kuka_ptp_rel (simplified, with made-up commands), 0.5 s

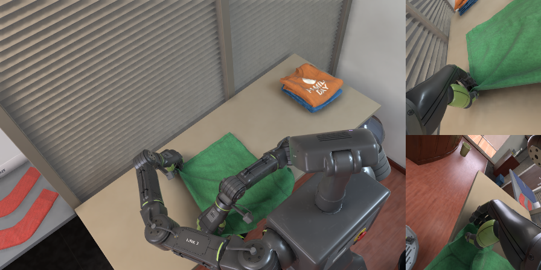R joints 53 0 -78 103 50 -70 9, 288 194 33, -1 1 -100, 8 100 1, 26, tips 15 26 124, 21 67 125, 4 67 125, -12 67 121, -27 69 109. L joints 70 27 -72 54 103 -66 -62, 600 133 22, 1 0 -100, -18 98 0, 0, tips 17 -44 121, 21 -59 125, 4 -59 124, -13 -54 122, -28 -57 109. Torso joints 479. Base. Camera -174 439 1290, 52 -31 -79, -63 -77 -12

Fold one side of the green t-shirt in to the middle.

R: PTP_REL {A1 1.54, A2 2.40, A3 2.07, A4 5.85, A5 1.90, A6 -3.54, A7 2.18}
R: GRIP(33.1)
R: SET_thumb({thumb_x -0.1, thumb_y -2.6, thumb_z 0.2})
R: SET_index({index_x 0.1, index_y 2.1, index_z 0.1})
R: SET_middle({middle_x 0.0, middle_y 1.7, middle_z 0.1})
R: SET_ring({ring_x 0.0, ring_y 2.3, ring_z 0.2})
R: SET_little({little_x 0.0, little_y 1.9, little_z 0.0})
